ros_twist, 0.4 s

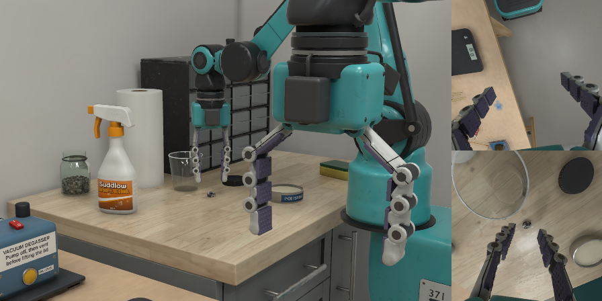R 9 -605 56, 0 1 -100, -67 74 1, 45. L 614 -27 188, 0 0 -100, 0 100 0, 116. Camera 1080 199 377, -80 -57 -20, -58 81 0

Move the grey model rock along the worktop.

right_twist: {linear: {x: 0.000, y: -0.001, z: -0.059}, angular: {x: -0.01, y: 0.00, z: 0.04}}
right_gripper: {position: 0.045}
left_twist: {linear: {x: 0.000, y: -0.001, z: 0.000}, angular: {x: 0.00, y: 0.00, z: 0.00}}
left_gripper: {position: 0.116}
